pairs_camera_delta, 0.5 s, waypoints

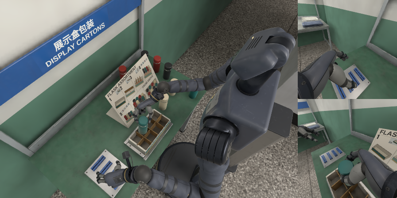R -33 124 1101, -5 97 25, -100 -4 -3, 49, tips 15 13 125, 23 77 125, 6 78 125, -10 43 56, -22 42 51. L -194 335 929, -40 -5 92, 82 -47 33, 86, tips 15 3 124, 24 -97 126, 7 -97 125, -10 -40 66, -22 -39 60. Base. Camera 2024, 4 -53 -85

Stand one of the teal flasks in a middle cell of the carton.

R: position x=-3 y=+34 z=+51 rotation rx=+0.7 ry=-0.1 rz=+0.1 grip=-15 thumb thumb_x=+1 thumb_y=+18 thumb_z=-2 index index_x=+0 index_y=-8 index_z=-1 middle middle_x=+0 middle_y=-9 middle_z=-2 ring ring_x=+0 ring_y=+0 ring_z=+0 little little_x=+0 little_y=+0 little_z=+0 | L: position x=+0 y=+0 z=+0 grip=-1 thumb thumb_x=+0 thumb_y=+0 thumb_z=+0 index index_x=+0 index_y=+0 index_z=+0 middle middle_x=+0 middle_y=+0 middle_z=+0 ring ring_x=+0 ring_y=+0 ring_z=+0 little little_x=+0 little_y=+0 little_z=+0 | base forward=+0 left=+0 turn_left=+0.0
